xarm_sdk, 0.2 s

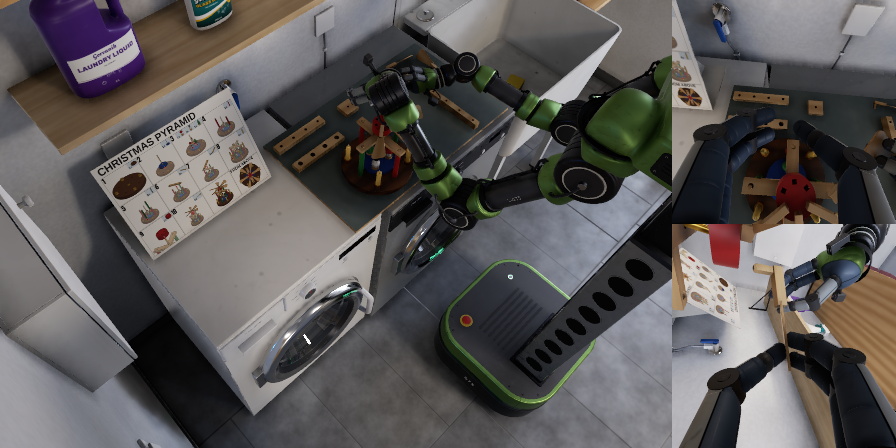R 668 121 1098, 26 88 40, -41 -27 87, 0, tips 0 -5 145, 12 9 146, -12 9 146. L 676 253 1143, 71 0 -70, 0 -100 0, 17, tips 0 18 145, 12 -17 147, -12 -16 147. Base. Camera -33 1015 2198, 37 -36 -86, -68 -73 1
right.set_servo_cartesian([668.1, 121.4, 1098.2, 65.5, 16.6, 156.1])
right.set_gripper_position(0)
right.move_thumb(0.0, -4.5, 144.6)
right.move_index(11.5, 9.4, 145.8)
right.move_middle(-11.5, 9.4, 146.3)
left.set_servo_cartesian([676.4, 252.8, 1143.0, -179.8, -45.2, -0.1])
left.set_gripper_position(116)
left.move_thumb(0.0, 17.6, 145.2)
left.move_index(11.5, -16.9, 147.1)
left.move_middle(-11.5, -16.3, 147.0)
base.move(0.0, 0.0, 0.0)

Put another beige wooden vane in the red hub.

right.set_servo_cartesian([659.9, 140.2, 1094.6, 57.0, 14.7, 149.3])
right.move_thumb(0.0, 10.3, 136.7)
right.move_index(11.5, -2.9, 140.5)
right.move_middle(-11.5, -3.7, 140.8)
left.set_servo_cartesian([676.5, 252.9, 1142.9, -179.8, -45.2, -0.1])
left.set_gripper_position(117)
left.move_thumb(0.0, 17.7, 145.2)
left.move_index(11.5, -17.0, 147.1)
left.move_middle(-11.5, -16.4, 146.9)
base.move(-0.1, 0.0, 0.0)
